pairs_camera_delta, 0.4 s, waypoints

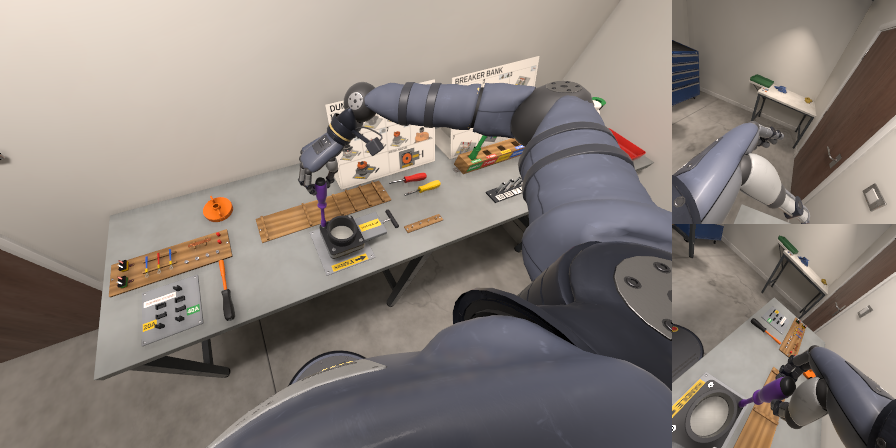R -42 -96 648, -2 53 85, -92 33 -23, 20, tips 15 27 124, 23 65 125, 6 59 124, -10 43 56, -22 42 51. L -506 -2 180, -65 -15 74, 63 -65 42, 96, tips 15 12 123, 21 -106 124, 4 -106 125, -13 -107 122, -28 -104 102. Base. Head -22 57. Camera 1614, 0 -54 -84

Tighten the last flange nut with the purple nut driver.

R: position x=-1 y=+5 z=+6 rotation rx=-0.1 ry=-3.5 rz=-5.1 grip=-15 thumb thumb_x=+2 thumb_y=+24 thumb_z=-8 index index_x=-3 index_y=-17 index_z=-6 middle middle_x=+0 middle_y=-6 middle_z=-2 ring ring_x=+0 ring_y=+0 ring_z=+0 little little_x=+1 little_y=-1 little_z=+0 | L: position x=-1 y=+0 z=+0 | base forward=+0 left=+0 turn_left=+0.0 | head pan=+0.1 tilt=-0.1
